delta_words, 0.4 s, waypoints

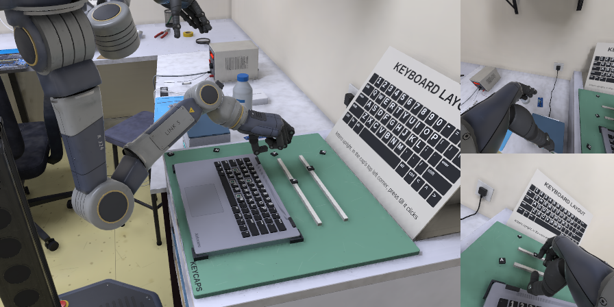R 108 538 886, 31 94 12, 95 -31 5, 17, tips 17 24 107, 18 68 108, 6 43 74, -10 40 66, -21 40 59. L -105 323 1168, 35 86 -36, -65 -6 -76, 96, tips 15 12 123, 21 -106 124, 4 -106 125, -13 -107 122, -28 -104 102. Base. Camera 607, 0 53 85, 100 0 0

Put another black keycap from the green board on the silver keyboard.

R right 78 down 3 away 41 tipaway 5 cw 13 tipleft 2 close 4t501504499i500496499m500500501r500500500l499500499 L right 2 down 1 near 1 tipaway 0 B500500500
